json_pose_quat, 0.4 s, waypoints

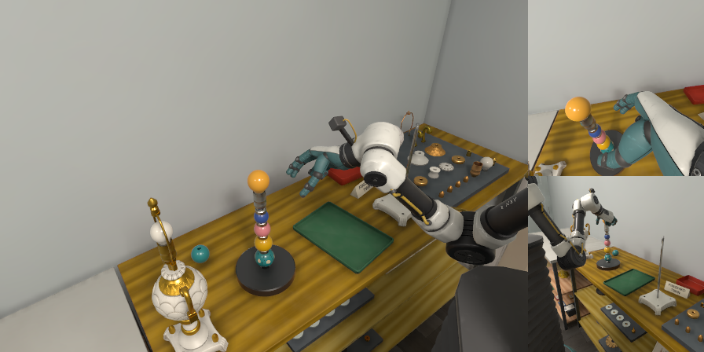R 489 -303 338, 57 42 -70, 54 -84 -7, 82, tips 15 -1 124, 24 95 126, 6 97 125, -10 40 67, -21 39 59. Base. Camera 302 373 855, 31 -75 -58, -94 -34 -6
{"arm": {"position": [0.489, -0.303, 0.338], "rotation": [0.138, -0.889, -0.249, -0.359], "gripper": 0.082, "thumb": [0.015, -0.001, 0.124], "index": [0.024, 0.095, 0.126], "middle": [0.006, 0.097, 0.125], "ring": [-0.010, 0.040, 0.067], "little": [-0.021, 0.039, 0.059]}, "base": [0.000, 0.000, 0.000]}

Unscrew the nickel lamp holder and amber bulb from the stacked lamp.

{"arm": {"position": [0.518, -0.300, 0.378], "rotation": [0.071, -0.916, -0.177, -0.353], "gripper": 0.084, "thumb": [0.015, -0.002, 0.124], "index": [0.024, 0.097, 0.125], "ring": [-0.010, 0.040, 0.066]}}
